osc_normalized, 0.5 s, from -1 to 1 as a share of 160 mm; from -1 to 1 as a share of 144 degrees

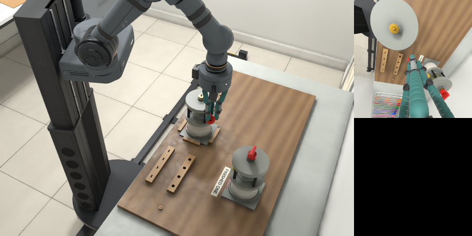R 484 -155 207, 1 -1 -100, 74 67 0, 17. Base. Camera 482 -1013 1070, -9 69 -72, 99 13 0

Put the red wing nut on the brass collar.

[-0.212, 0.484, 0.325, -0.001, -0.001, 0.174, 0.87, 0.000, 0.000, 0.000]
